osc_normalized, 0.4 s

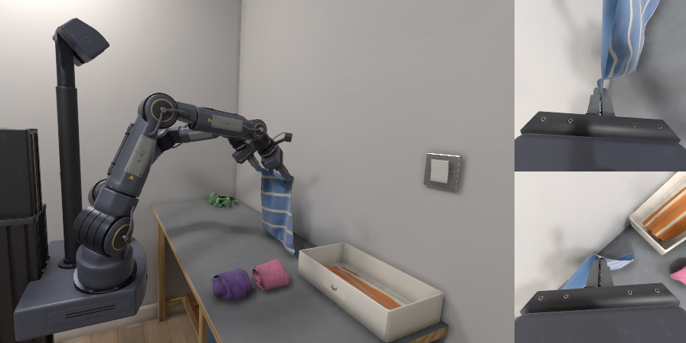R 659 -128 1060, 67 3 -75, -45 -78 -44, 2. L 663 126 1060, 65 0 -76, -76 0 -65, 2. Base. Camera 83 -1029 1231, 44 89 -14, 90 -44 4

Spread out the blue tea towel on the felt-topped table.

[-0.226, -0.001, -0.233, -0.031, 0.121, 0.075, 0.97, -0.224, -0.002, -0.231, -0.001, 0.136, 0.002, 0.99, 0.000, 0.000, 0.000]
